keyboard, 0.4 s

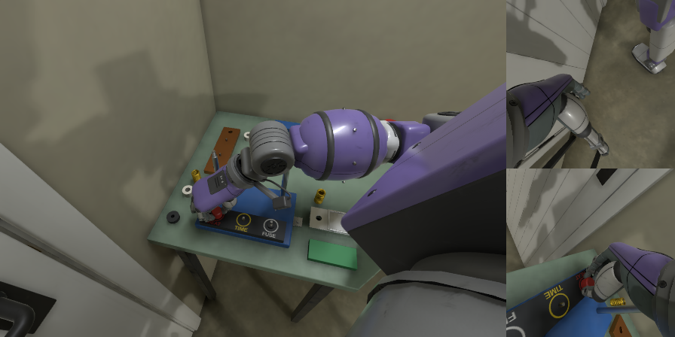R -83 457 259, -8 98 20, -96 -2 -29, 14, tips 15 30 124, 24 58 124, 6 59 123, -10 43 56. L -165 904 -388, 29 77 -58, 58 -62 -54, 96, tips 15 12 123, 21 -106 124, 4 -106 125, -13 -107 122. Base. Head -42 50. Camera 1307, 0 76 64, 100 0 0

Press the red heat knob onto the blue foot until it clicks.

R> r10 x13 thumb 0 -2 1 index 0 1 1 middle 0 1 1
